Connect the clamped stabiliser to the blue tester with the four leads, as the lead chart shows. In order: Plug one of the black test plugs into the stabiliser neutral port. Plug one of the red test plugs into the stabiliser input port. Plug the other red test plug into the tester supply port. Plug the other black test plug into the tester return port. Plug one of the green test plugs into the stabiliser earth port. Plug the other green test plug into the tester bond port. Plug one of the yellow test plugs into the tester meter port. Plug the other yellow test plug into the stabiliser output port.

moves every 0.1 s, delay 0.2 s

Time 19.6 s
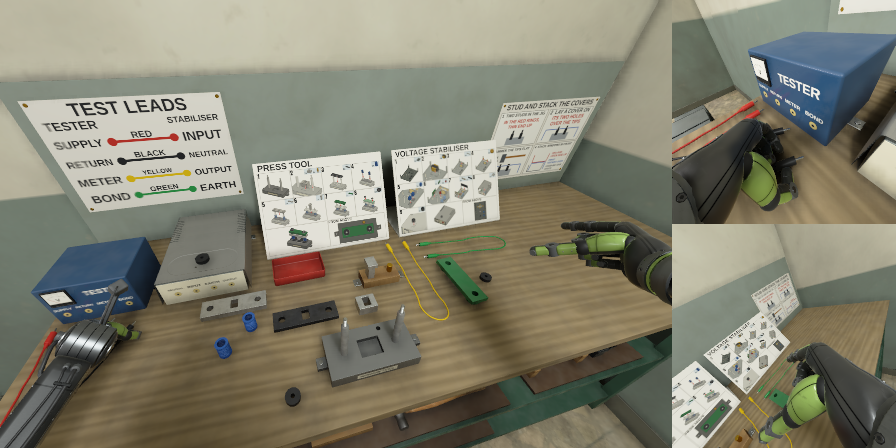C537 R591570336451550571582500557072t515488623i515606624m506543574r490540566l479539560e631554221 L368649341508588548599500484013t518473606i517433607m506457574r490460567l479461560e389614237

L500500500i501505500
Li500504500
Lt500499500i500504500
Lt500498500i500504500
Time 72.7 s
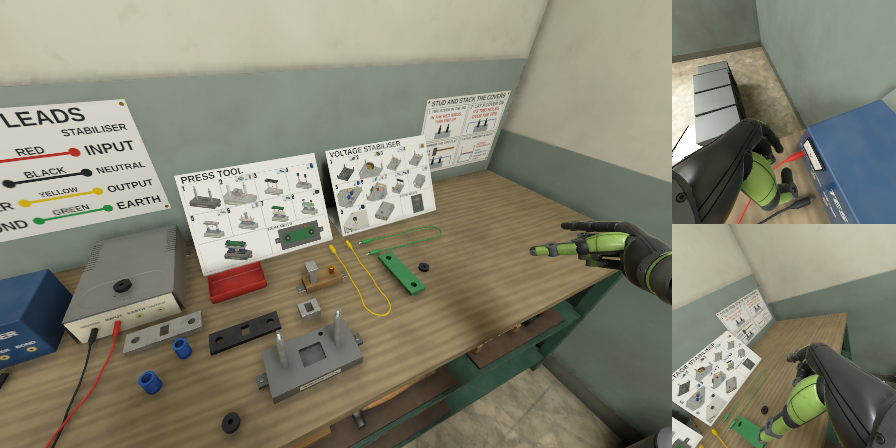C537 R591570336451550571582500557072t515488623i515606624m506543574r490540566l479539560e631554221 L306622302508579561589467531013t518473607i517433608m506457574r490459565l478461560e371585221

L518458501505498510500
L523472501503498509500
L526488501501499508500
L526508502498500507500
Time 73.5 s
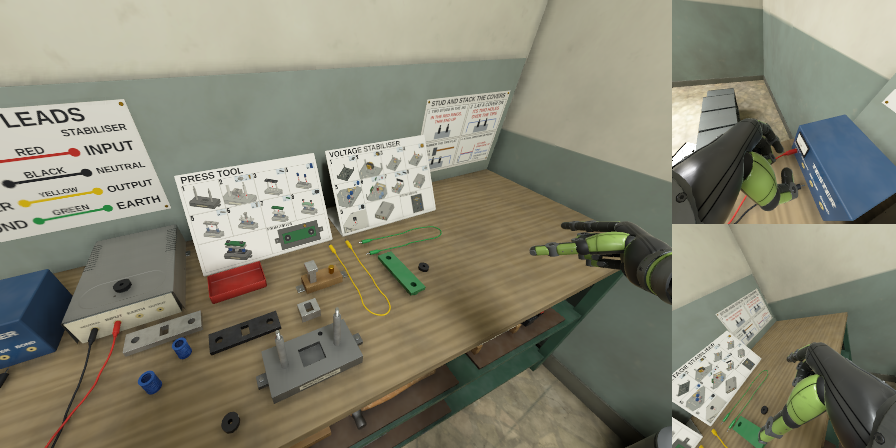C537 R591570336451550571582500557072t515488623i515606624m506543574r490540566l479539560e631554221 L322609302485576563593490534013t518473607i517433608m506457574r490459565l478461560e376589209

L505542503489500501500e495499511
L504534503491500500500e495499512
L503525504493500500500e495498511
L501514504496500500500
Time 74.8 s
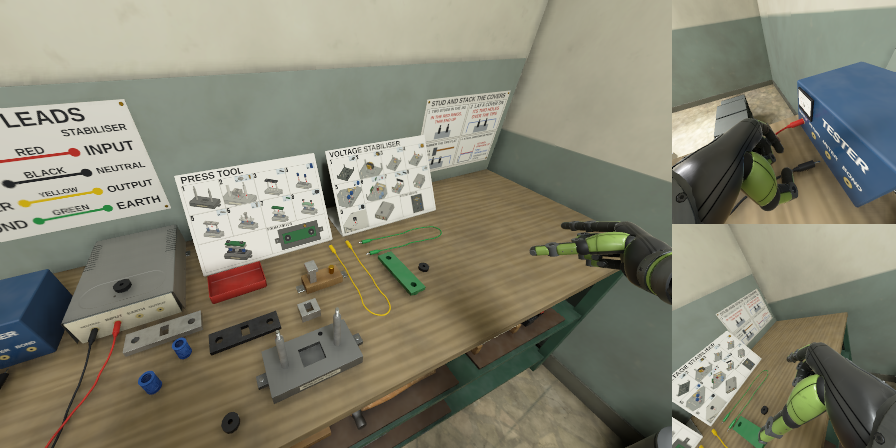C537 R591570336451550571582500557072t515488623i515606624m506543574r490540566l479539560e631554221 L325636305483587546594500535013t518473607i517433608m506457574r490459565l478461560e373589216

L493517514
L494516513500502500500e496499517
L496514509
L499511504
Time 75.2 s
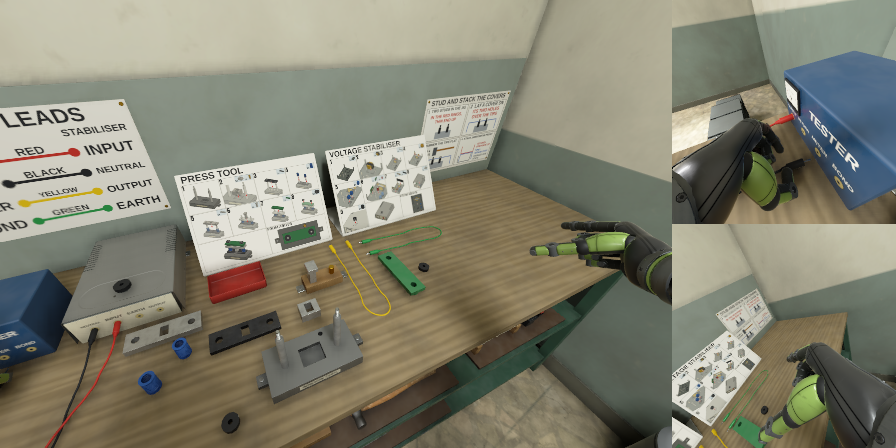C537 R591570336451550571582500557072t515488623i515606624m506543574r490540566l479539560e631554221 L322643310484587546595500532013t518473607i517433608m506457574r490459565l478461560e372590222

L501509501
L501507499
L500505499
L500503499
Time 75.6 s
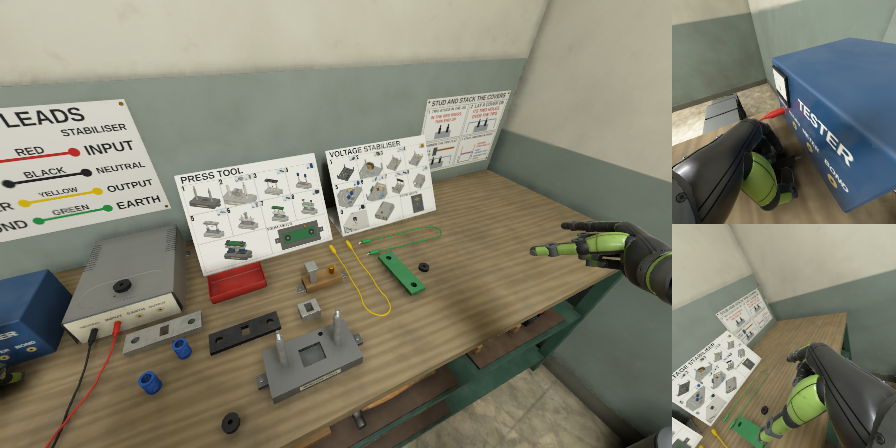C537 R591570336451550571582500557072t515488623i515606624m506543574r490540566l479539560e631554221 L321648313485588546595500531013t518473607i517433608m506457574r490459565l478461560e372591226

hold
Lt499500500
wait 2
Lt499495500i500505500
hold
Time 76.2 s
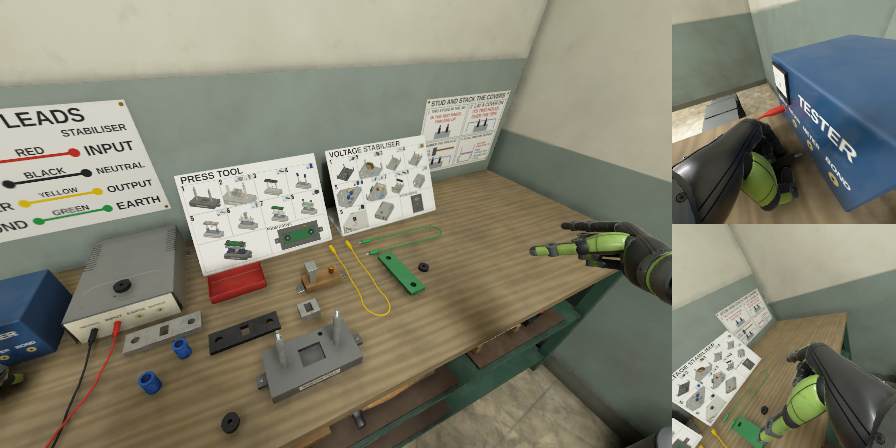C537 R591570336451550571582500557072t515488623i515606624m506543574r490540566l479539560e631554221 L321649313485587546595500531013t518473606i517433608m506457574r490459565l478461560e372591226

Lt500496500
Li501505500
Lt500499500
Lt499498501i500504501
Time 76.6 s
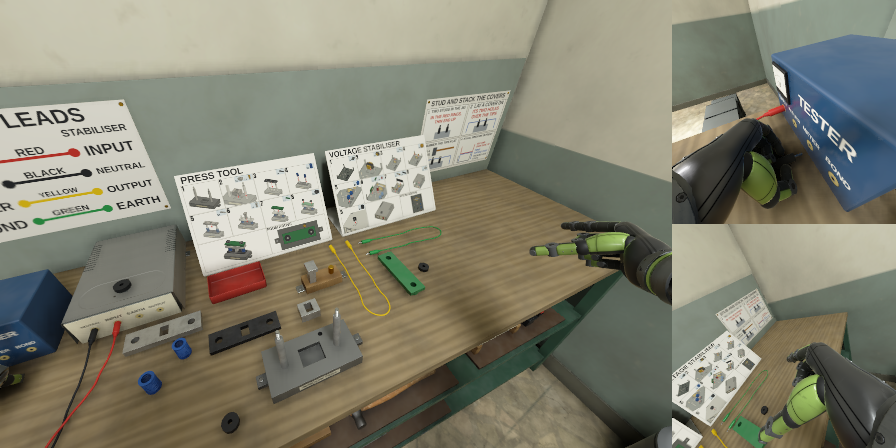C537 R591570336451550571582500557072t515488623i515606624m506543574r490540566l479539560e631554221 L321649313485587546595500531006t518468606i518438607m506457574r490459565l478461560e372591226

Lt499497501i500504501
Lt499501500i500502500
Lt500497498i501503498m500500499l501500499
Lt500493496i501506496m500500497r500500497l501500497
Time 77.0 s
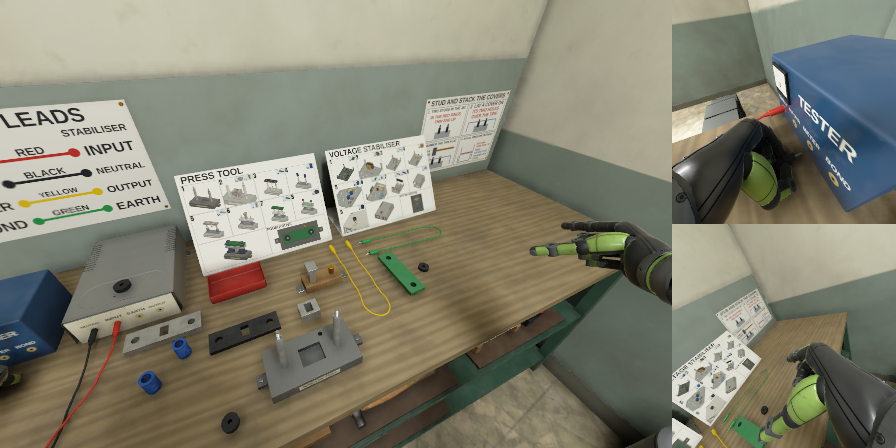C537 R591570336451550571582500557072t515488623i515606624m506543574r490540566l479539560e631554221 L321649313485587546595500531003t518467607i518442608m506457574r490459565l478461560e372591226

Lt501489495i502509495
Lt500491496m500500497r500500497l501500497
Lt500490497i501509496m500500497r500500497l501500498
L500500500i501510495m500500497l500500498
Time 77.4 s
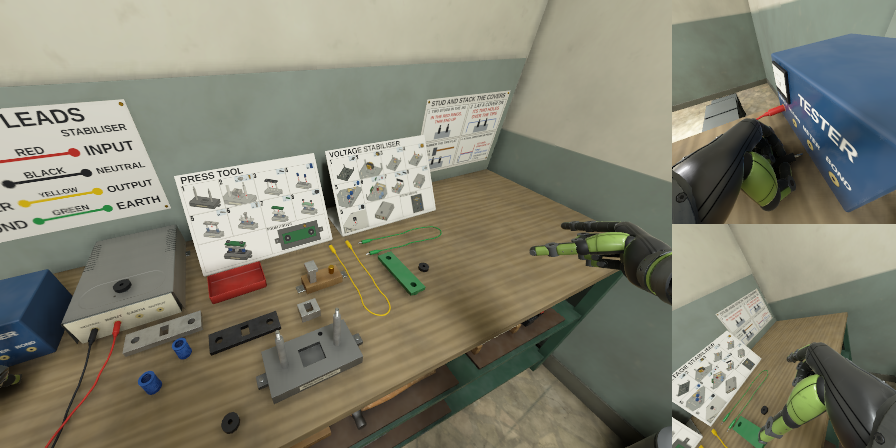C537 R591570336451550571582500557072t515488623i515606624m506543574r490540566l479539560e631554221 L321650313485587546595500531001t518465605i519443607m506457571r490459563l479461557e372591226

Lt501491496m500500497r500500497l500500498
hold
Lm500500497r500499497l500499498
hold
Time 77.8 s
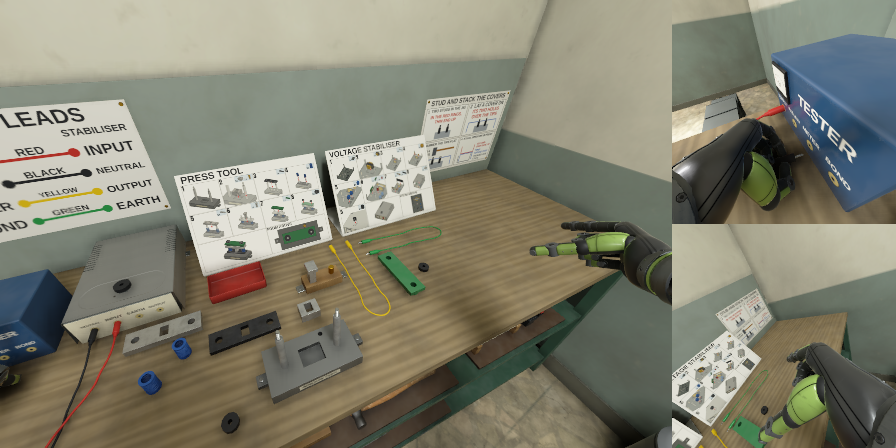C537 R591570336451550571582500557072t515488623i515606624m506543574r490540566l479539560e631554221 L321650313485587546595500531000t518465605i520443607m506457567r490460560l479461554e372591226

Lm500500497l500499498
hold
Lm500499498r500499499l500499499
hold
L501500499
L501499498m500499500r499499499l500499499
L501496496
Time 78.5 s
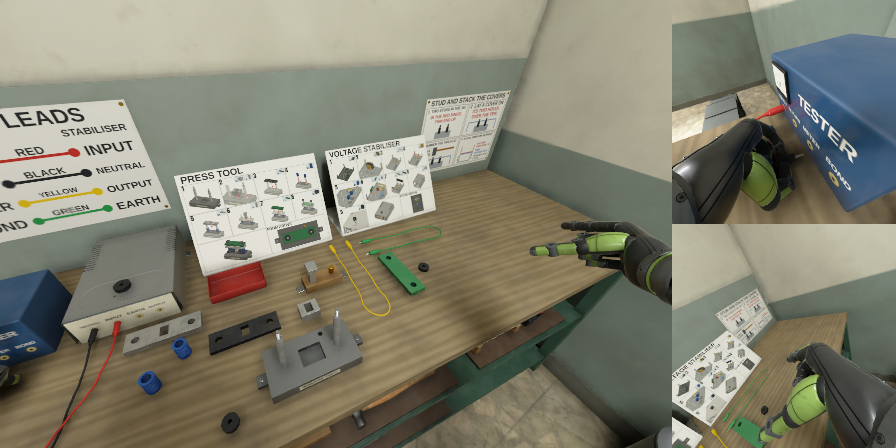C537 R591570336451550571582500557072t515488623i515606624m506543574r490540566l479539560e631554221 L321650313485587546595500531001t518465605i520443607m506456563r490458557l478459552e372591226

L501492495t501492497i500508496
L501487492500499499500t501496498i499505497
L500482488501497497500t501497499i499504498
L497480484501496496500e499492487
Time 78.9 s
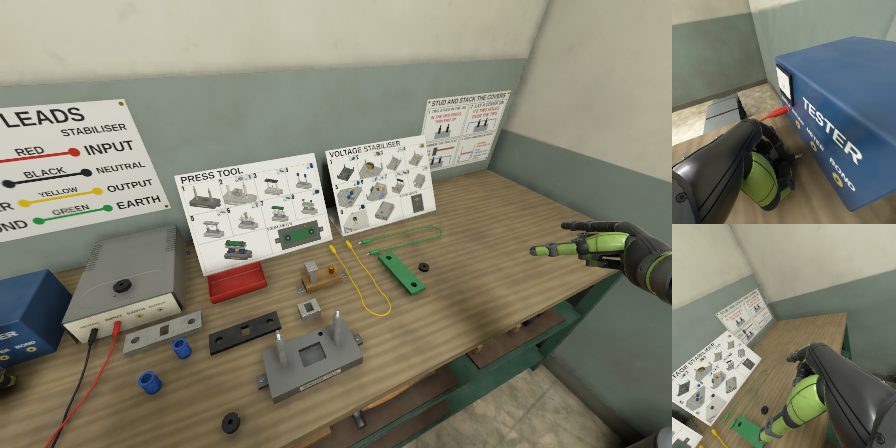C537 R591570336451550571582500557072t515488623i515606624m506543574r490540566l479539560e631554221 L322648311485588546595500531001t518465606i519443608m506455563r490457556l478458551e373591224

L494481480501495495500
L492485480501495495500
L492493483501495496500
L493498489501497497500
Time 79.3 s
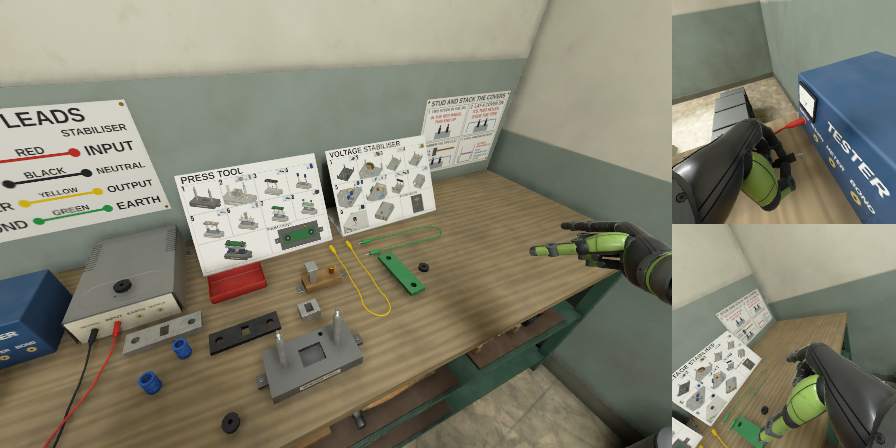C537 R591570336451550571582500557072t515488623i515606624m506543574r490540566l479539560e631554221 L320640303488588546593493537002t518466606i518443608m506455563r489457556l478458551e373588219

L496501495
L498502500500499500500
L499502501
hold
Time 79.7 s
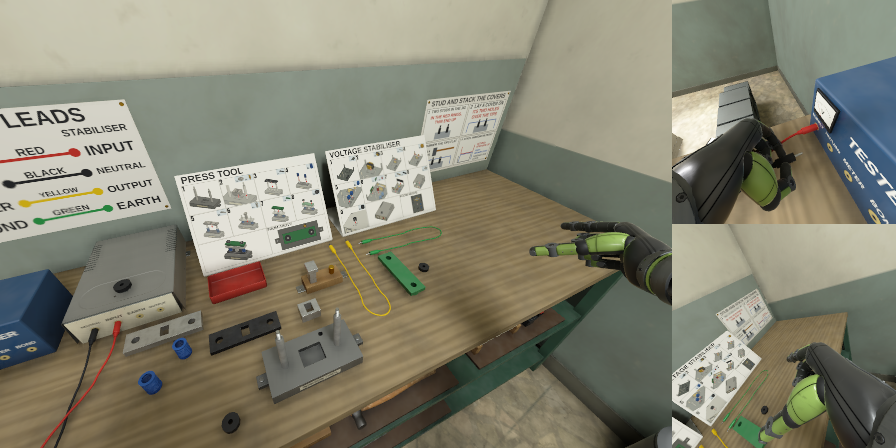C537 R591570336451550571582500557072t515488623i515606624m506543574r490540566l479539560e631554221 L317640300489588547591489540002t518466606i518443608m506455563r489457556l478458551e374589216

hold
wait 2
L501499501
hold
hold
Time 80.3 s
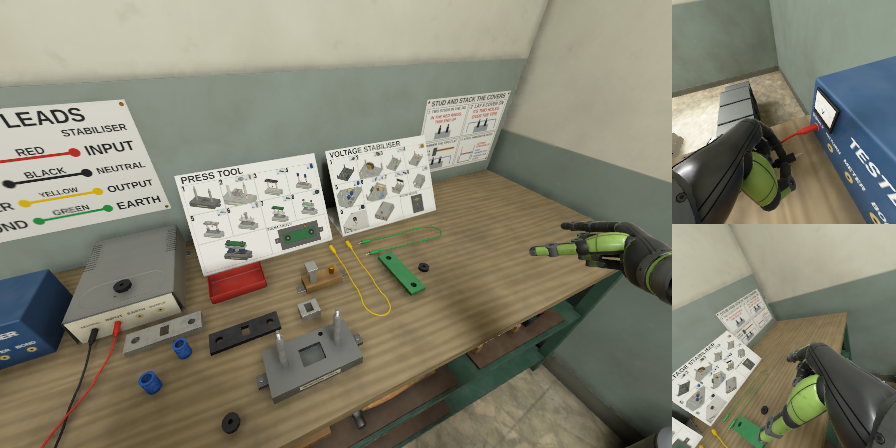C537 R591570336451550571582500557072t515488623i515606624m506543574r490540566l479539560e631554221 L317640300489588547591490541002t518466606i518443608m506455563r489457556l478458551e373589216

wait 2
L499501504500501500500
L498503509
L496504514501501500500
L495505516501501500500e494496516
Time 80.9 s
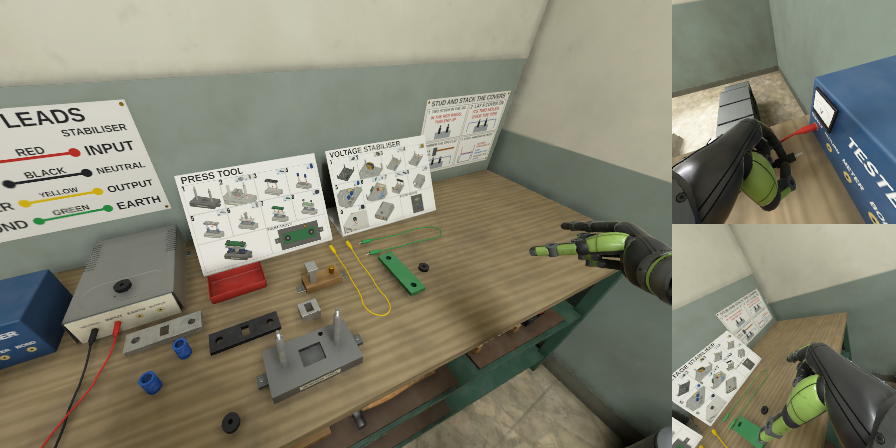C537 R591570336451550571582500557072t515488623i515606624m506543574r490540566l479539560e631554221 L317641301489588547591490541002t518466606i518443608m506455563r489457556l478458551e373589217

L495504515
L495501512t500496498i501505497
L496499510
L497498509
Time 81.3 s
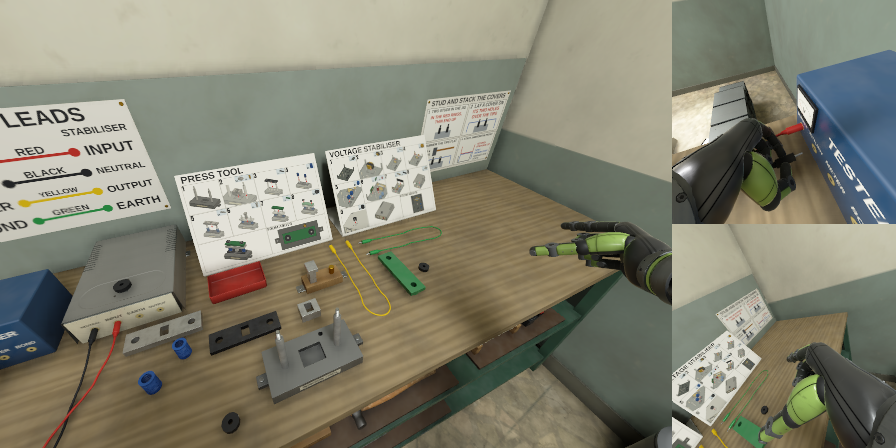C537 R591570336451550571582500557072t515488623i515606624m506543574r490540566l479539560e631554221 L315643307490587548591489539002t518466606i518443608m506455563r489457556l478458551e371588223

L498498507
L498499505
L498498504
L499498503
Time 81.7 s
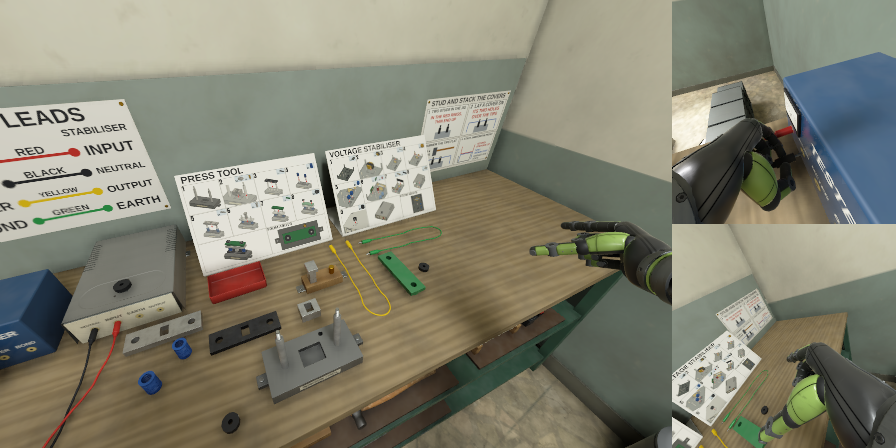C537 R591570336451550571582500557072t515488623i515606624m506543574r490540566l479539560e631554221 L313643311490587548591489540002t518466606i518443607m506455563r489457556l478458551e370587228

L500499503t501495498
Lt501494498i501507497
Lt501493497i501508496
Lt502492497i502509496
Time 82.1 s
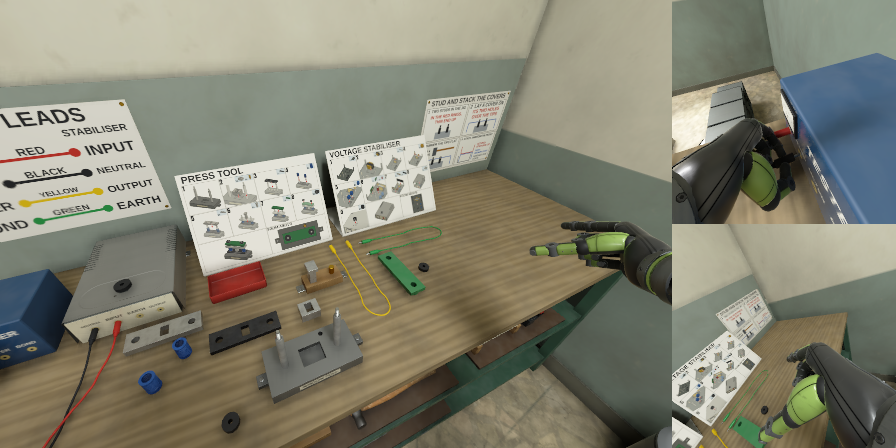C537 R591570336451550571582500557072t515488623i515606624m506543574r490540566l479539560e631554222 L312643312490587547591489540002t518466606i519443607m506455563r489457556l478458551e370587230

Lt502488494i503511493
Lt503481489i504518488m500500501r500500501l501501501
L500498504t503478486i502522482
L501496506t503478486i499524480
